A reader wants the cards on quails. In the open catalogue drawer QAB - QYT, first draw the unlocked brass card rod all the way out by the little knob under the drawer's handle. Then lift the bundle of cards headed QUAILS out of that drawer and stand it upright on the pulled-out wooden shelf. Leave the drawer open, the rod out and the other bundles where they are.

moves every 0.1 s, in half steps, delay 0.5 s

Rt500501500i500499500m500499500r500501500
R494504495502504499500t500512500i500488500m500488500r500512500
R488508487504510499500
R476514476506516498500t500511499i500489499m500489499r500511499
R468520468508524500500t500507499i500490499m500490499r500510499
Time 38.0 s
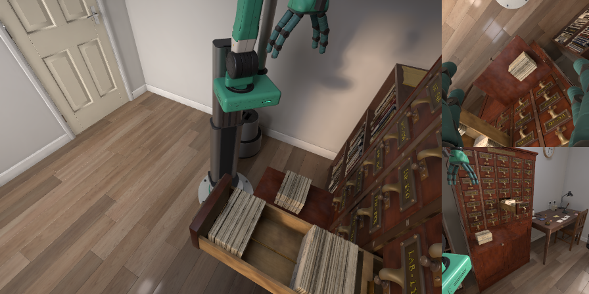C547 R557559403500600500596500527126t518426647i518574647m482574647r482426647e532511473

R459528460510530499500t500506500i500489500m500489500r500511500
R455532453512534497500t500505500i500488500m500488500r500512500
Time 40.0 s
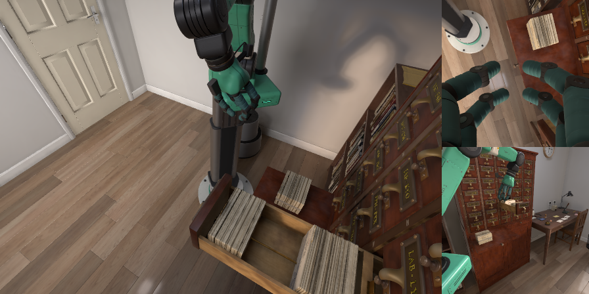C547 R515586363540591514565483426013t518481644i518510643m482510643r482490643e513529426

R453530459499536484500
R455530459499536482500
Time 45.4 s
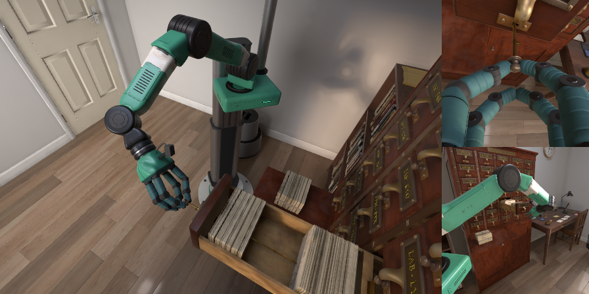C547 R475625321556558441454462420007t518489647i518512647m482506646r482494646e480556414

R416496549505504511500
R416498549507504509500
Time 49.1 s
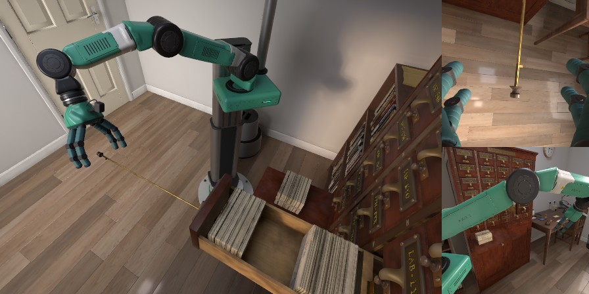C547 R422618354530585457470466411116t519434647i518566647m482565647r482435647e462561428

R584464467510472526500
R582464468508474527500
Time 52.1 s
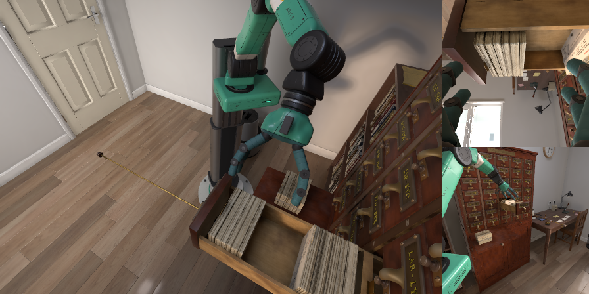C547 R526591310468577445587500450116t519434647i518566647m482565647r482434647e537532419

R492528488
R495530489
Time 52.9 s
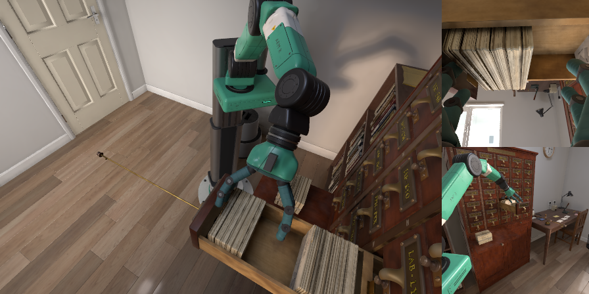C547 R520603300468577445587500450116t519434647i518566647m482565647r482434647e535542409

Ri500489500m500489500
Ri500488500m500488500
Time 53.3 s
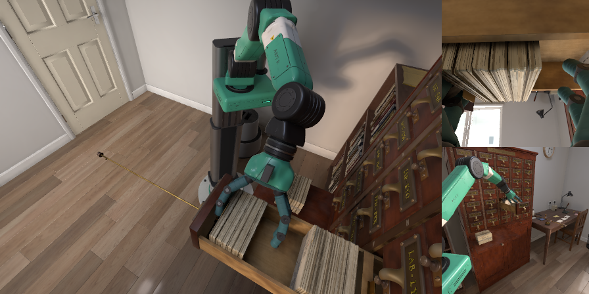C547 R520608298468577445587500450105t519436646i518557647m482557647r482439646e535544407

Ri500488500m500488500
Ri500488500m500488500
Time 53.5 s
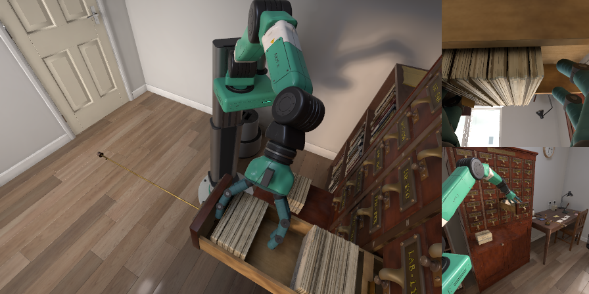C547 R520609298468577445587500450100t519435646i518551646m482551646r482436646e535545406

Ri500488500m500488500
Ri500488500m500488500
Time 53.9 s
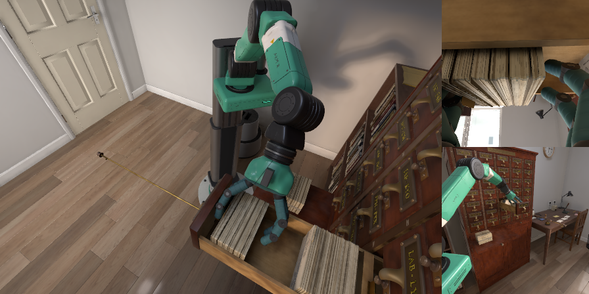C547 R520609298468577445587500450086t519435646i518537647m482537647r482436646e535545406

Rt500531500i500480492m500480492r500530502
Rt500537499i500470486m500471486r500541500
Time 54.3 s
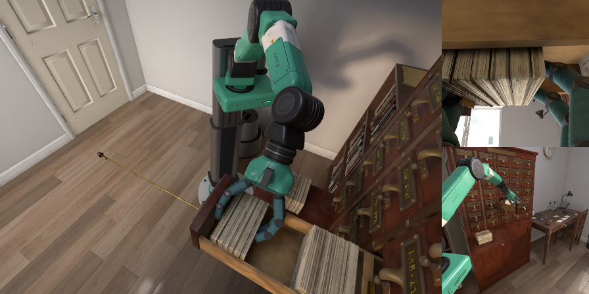C547 R520609298468577444587500451076t519434646i518526647m482526647r482436646e535545406

Ri500466485m500466485r500534499
Ri500467486m500468486
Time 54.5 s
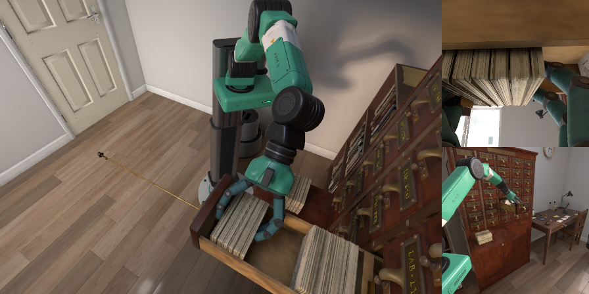C547 R520609298468577444587500450071t519441646i518527647m482526647r482440647e535545406

hold
R502498499
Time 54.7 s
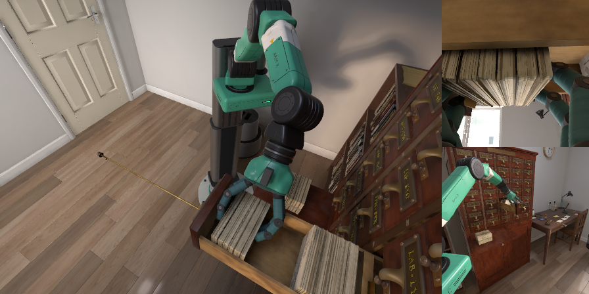C547 R520609298468577444587500450069t519443646i518528647m482527647r482443647e535544406

R502490499m500466485
R502478499
R502460499
R502444499i500466485m500467486
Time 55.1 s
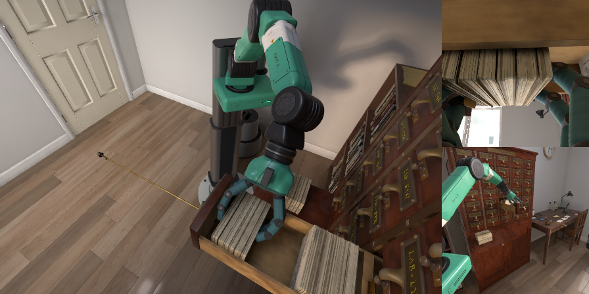C547 R520609298468577444587500450069t519443646i518528647m482527647r482443647e535545406

R502434499
R502432501
R504438501
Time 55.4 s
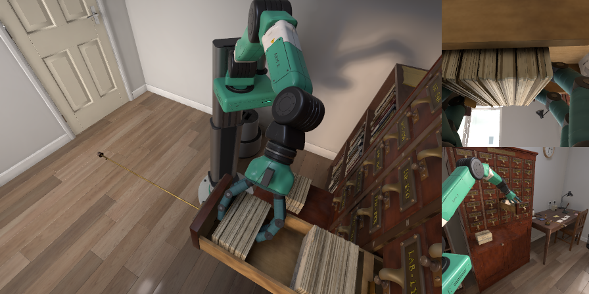C547 R520608298468577445587500450069t519443646i518528647m482527647r482443647e535545406

R502452501i500467486
R501476502
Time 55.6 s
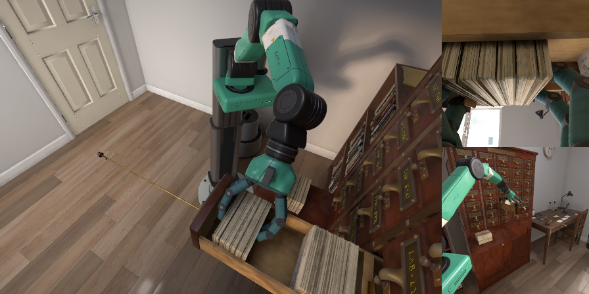C547 R521604297468577445587500451069t519443646i518528647m482527647r482443647e535544407

R500492500
hold
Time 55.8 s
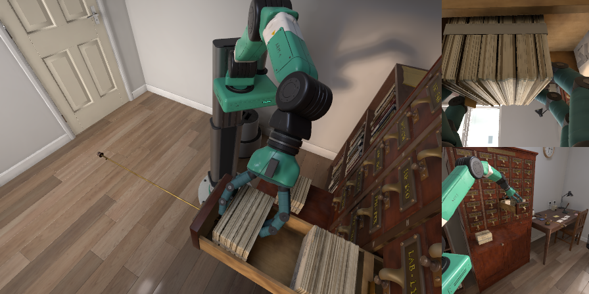C547 R521598297468577445587500451069t519443646i518528647m482527647r482443647e535543407

hold
R512498519
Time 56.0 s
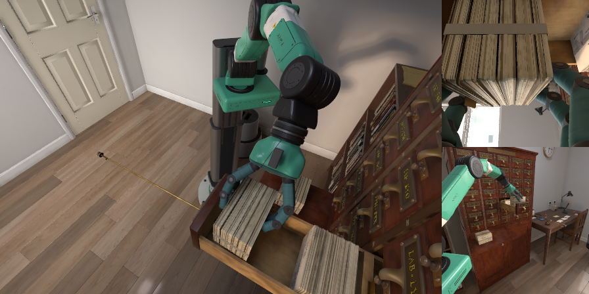C547 R521592297468577445587500450069t519443646i518528647m482527647r482443647e535543408

R524498539
R537494562
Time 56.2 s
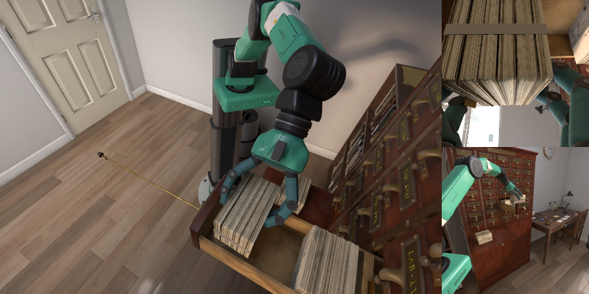C547 R521591297468577445587500450069t519443646i518528647m482527647r482443647e535543407

R544494575
R552496585
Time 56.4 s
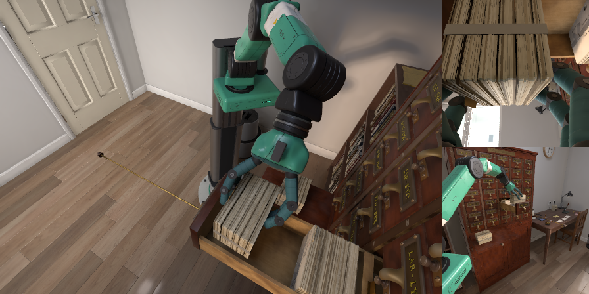C547 R521591297468577445587500450069t519443646i518528647m482527647r482443647e535544407

R558498592
R559502595
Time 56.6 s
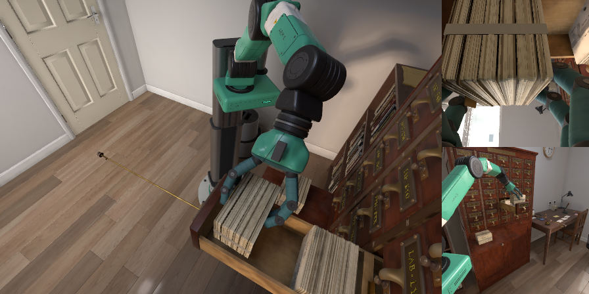C547 R523591299468577445587500450069t519443646i518528647m482527647r482443647e536540411

R558512592
R546544572
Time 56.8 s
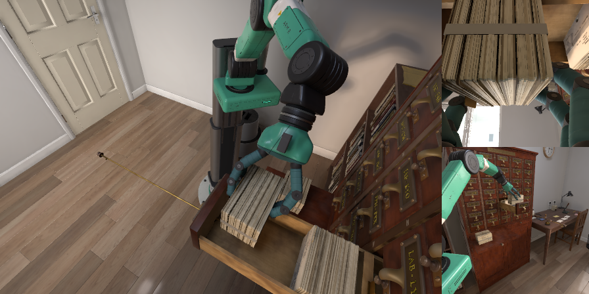C547 R527590306468577444587500450069t519443646i518528647m482527647r482443647e538534417

R534574546t499527500i501466486r501533499
R520598519
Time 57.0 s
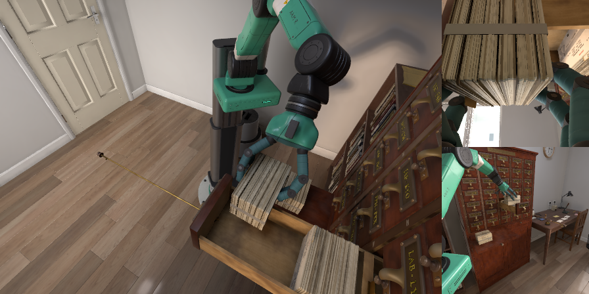C547 R532591315468577444587500450069t519443646i518528647m482527647r482443647e540528425

R509604502
R505608494
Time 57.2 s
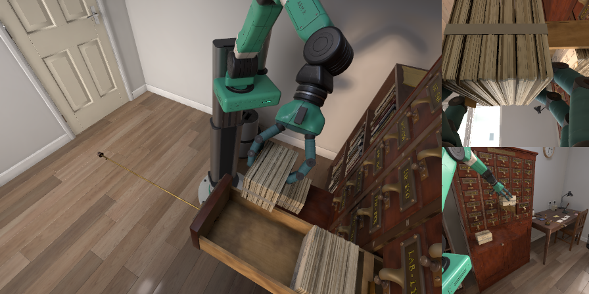C547 R539591325468577444587500450069t519443646i518528647m482527647r482443647e542524433

R502608493
R502606493
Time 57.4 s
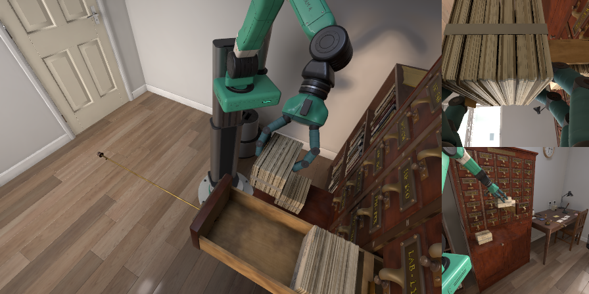C547 R543597332468576444587500450069t519443646i518528647m482527647r482443647e544523434

R499606490
R494604481
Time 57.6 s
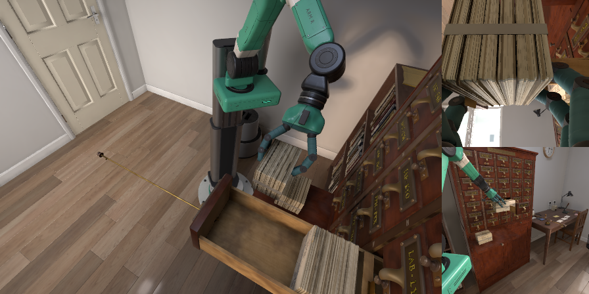C547 R545608333468577444587500450069t519443646i518528647m482527647r482443647e545526431

R487600470
R481596462
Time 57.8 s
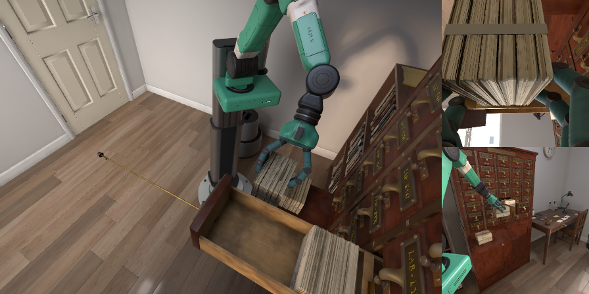C547 R545620332468577444587500450069t519443646i518528647m482527647r482443647e547530425

R473590458
R476580459
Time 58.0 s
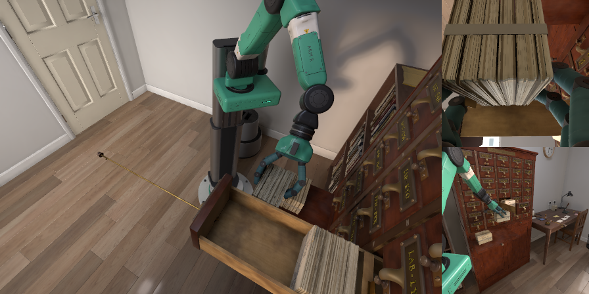C547 R546631331468577445587500450069t519443646i518528647m482527647r482443647e549535419

R480568466
R488552481
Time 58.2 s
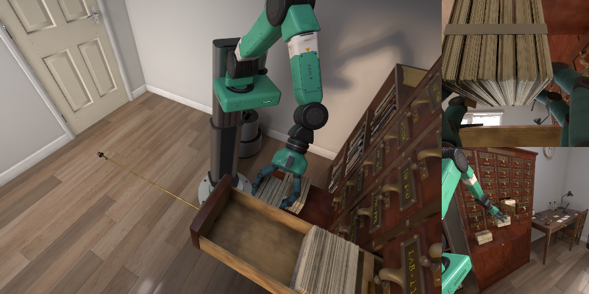C547 R545642328468577445587500450069t519443646i518528647m482527647r482443647e550542412

R496538493
R500526500
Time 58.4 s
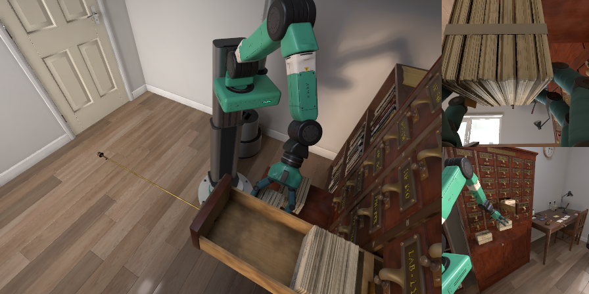C547 R542653324468577445587500450069t519443646i518528647m482527647r482443647e549549405

R501518502
R501516502
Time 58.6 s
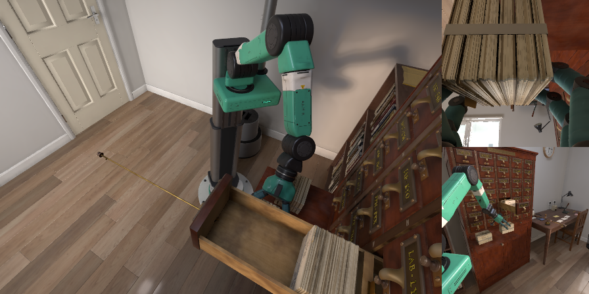C547 R540662320468577445587500450069t519443646i518528647m482527647r482443647e549556400

R501514502t500528500r501532499
R501508502
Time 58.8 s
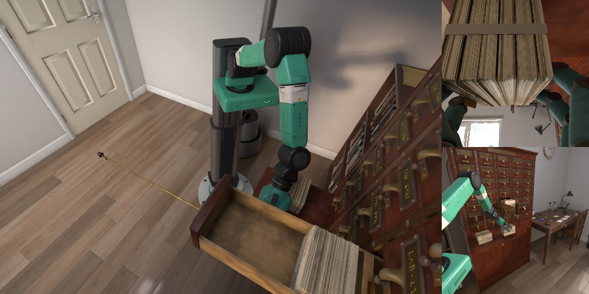C547 R539667318468577445587500450069t519443646i518528647m482527647r482443647e549560398

hold
hold
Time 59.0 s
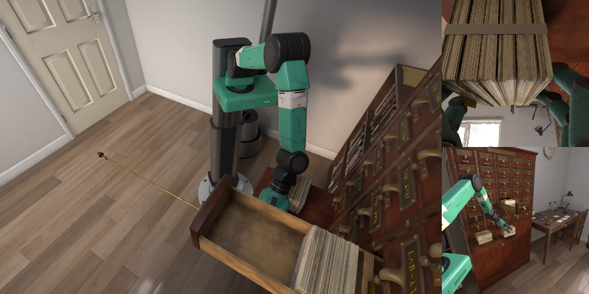C547 R539670318468577445587500450069t519443646i518528647m482527647r482443647e549562397

hold
Rt499521501i500474491m500474491r501524501
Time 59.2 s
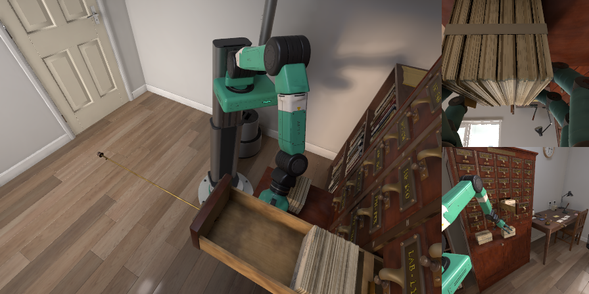C547 R539672318468577445587500450069t519443646i518528647m482527647r482443647e549563396

R498496501t500507501i500491498m500491498r500508501
Rt500499500i500501500m500501500r500499500
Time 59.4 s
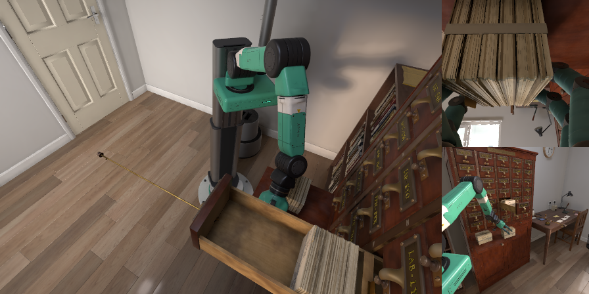C547 R539673318468577444587500450069t519443646i518528647m482527647r482443647e549563396

Rt500497500i500503500m500503500r500497500
Rt500495500i500504500m500504500r500495501
R501496502t500486500i500529499m500529499r500484500
R504488505t500481499i500541499m500541499r500487500
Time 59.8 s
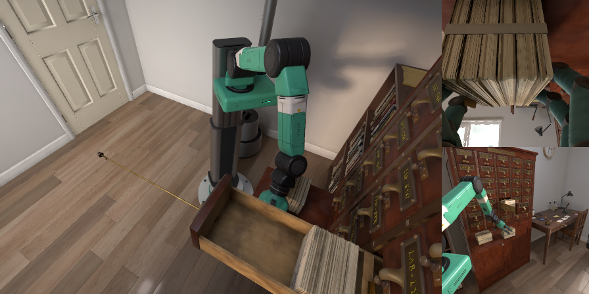C547 R539673318468577444587500450069t519443646i518528647m482528647r482443647e549563396

R505474509t500493501i500534499m500535499
R508452514t499500500i500517498m500518498r500499499
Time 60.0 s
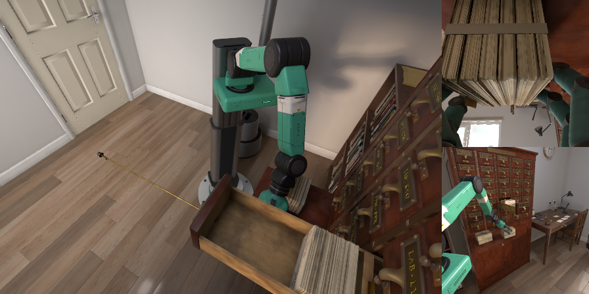C547 R539673318468577444587500450073t519442646i518530647m482530647r482441647e549563396

R510434520i500504499
R509426533t500502500
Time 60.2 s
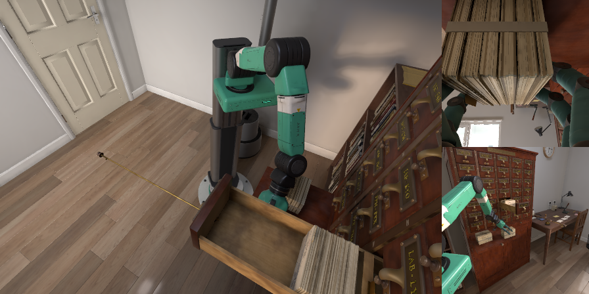C547 R539672318468577444587500450078t519439646i518533647m482532647r482438648e549563396

R508426548t500502500r500503500
R503428568500500500500r500503500
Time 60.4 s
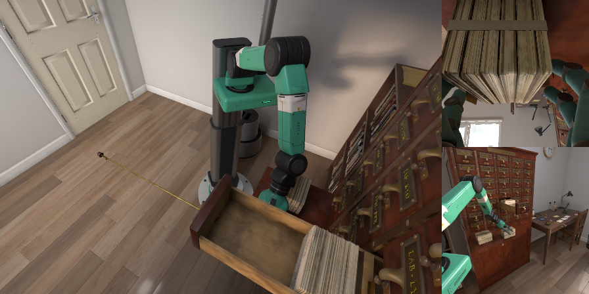C547 R539671318468577445587500450120t519425646i518561648m482560648r482426647e549560397

R501432583
R500438585
